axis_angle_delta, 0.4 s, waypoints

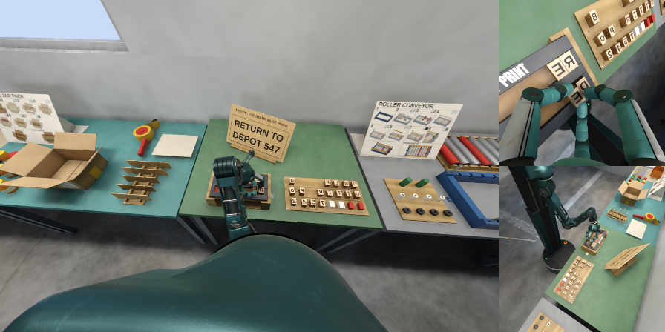R 437 85 941, 11 -53 -84, -76 -59 27, 24, tips 0 -24 152, 11 6 148, -20 12 152. Base. Camera 101 20 1554, 57 16 -81, 27 -96 0

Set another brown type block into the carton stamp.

position: 0.0 -0.2 -0.9; gripper: 0.9; thumb: 0.0 0.8 -0.3; index: 0.0 0.0 0.0; middle: 1.0 -0.6 -0.4
base: 0.0 0.0 0.0
